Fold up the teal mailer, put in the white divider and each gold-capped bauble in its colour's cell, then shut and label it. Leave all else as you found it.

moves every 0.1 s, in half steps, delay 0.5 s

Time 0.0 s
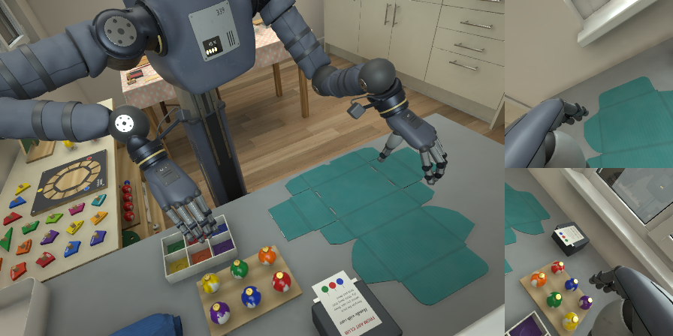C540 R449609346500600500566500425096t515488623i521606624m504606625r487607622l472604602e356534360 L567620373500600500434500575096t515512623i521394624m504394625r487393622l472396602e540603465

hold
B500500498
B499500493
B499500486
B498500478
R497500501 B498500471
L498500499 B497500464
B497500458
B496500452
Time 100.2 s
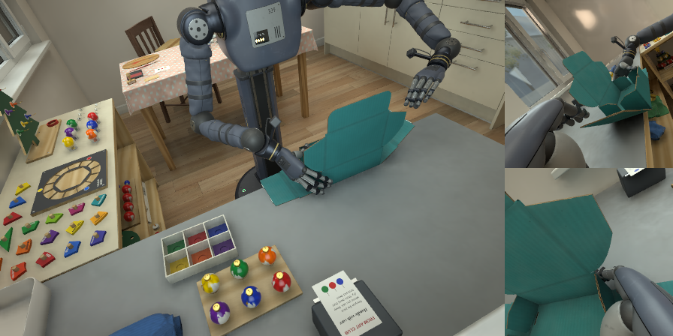C540 R526648417584542533521531407096t508467609i523617619m504618623r487631604l474607600e426634483 L610635461462584460556555562096t515509624i521398625m504397626r487396621l473401605e624575560

L502504497
hold
hold
hold
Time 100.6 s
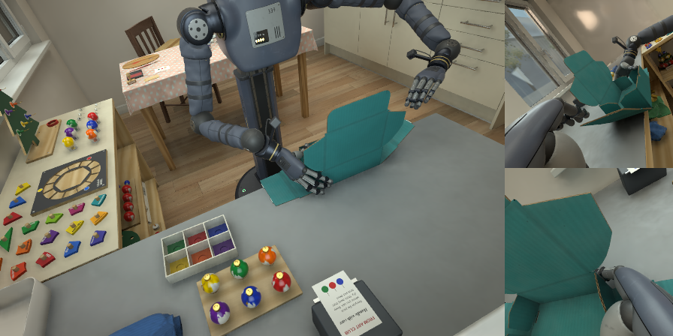C540 R526648417584542534522531407096t508467609i523617619m504618623r487631604l472613596e426634483 L610635461462584460556555562096t515509624i521398625m504397626r487396621l473401605e624575560

Rl500493505
hold
hold
Ri500499500
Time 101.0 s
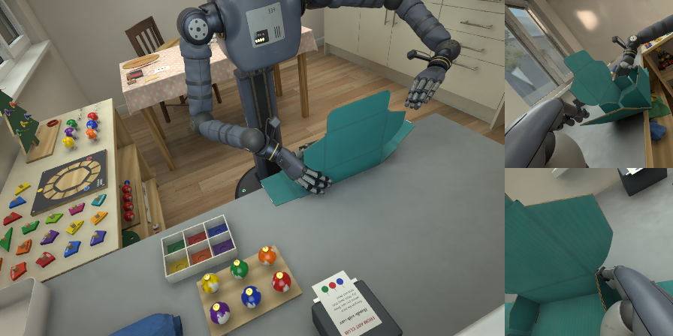C540 R526648417584542534522530407096t508467609i522617619m504618623r487631604l471613596e426634482 L610635461462584460556555562096t515509624i521398625m504397626r487396621l473401605e624576560

hold
Rt492502500i499500500l498496503
Ri499498501
hold
hold
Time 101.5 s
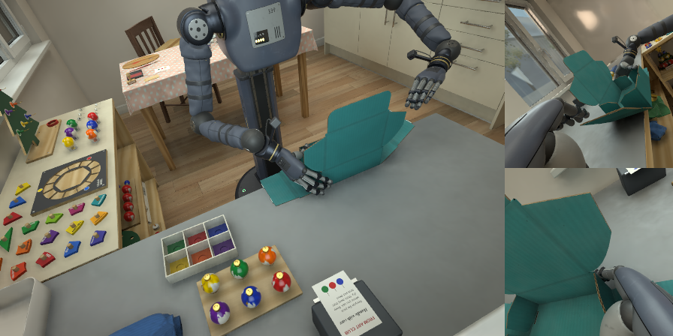C540 R526648417584542534522531407096t509467609i523616620m504618623r487631604l474610598e426634483 L610635461462584460557555562096t515509624i521398625m504397626r487396621l473401605e624576560

L496528492496502502500t500489501i500506500m500507500r500509500l499505503e489538495
L489554488494502506500t500485501i500510500m500511500r500512500e478574490
L475564483492502509500t500487500i500510499m500511499r500512500e467590488
L461548479489502509500t500497500i500508500m500504500r500505500l500502501e463586490
L447508474488506511500t500498500m500505500r500504500l500505502e463570494
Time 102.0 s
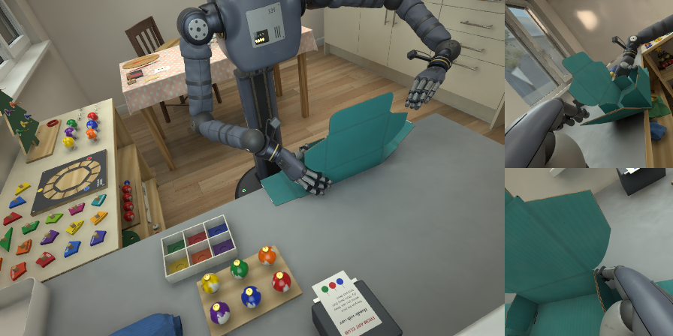C540 R526648417584542534521531407096t509467609i523616620m504618623r487631604l475610598e426634483 L610635461462584460557555562096t515509624i521398625m504397626r487396621l473400605e624576560

L441468473491508510500t500495500i500501500m500502500e471550497
L436452469493512507500t500484499i500505500m500504500e484528492
L428460468498514503500t501472496i500512499m500506499e496514481
L423468465500516500500t500505500i501499500m500501500e502506472
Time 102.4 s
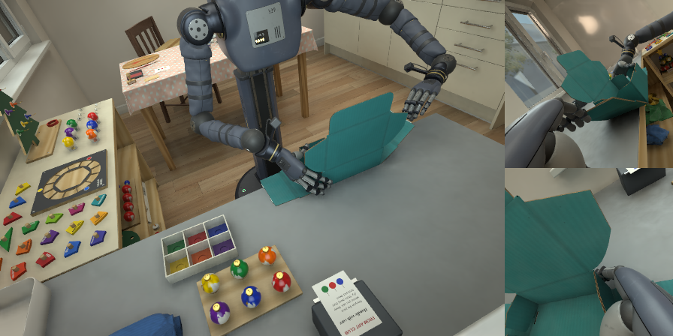C540 R526648417584542534521531407096t509467609i522615620m504618623r487631604l475610598e426634483 L605646458457579456554562557070t515495625i520410625m504409625r487410622l472406607e617593558

L420476465501516498500e502508468
L419486467501514498500t499517501e497514464
L418496468501510498500e493518464
L422512469504508493500
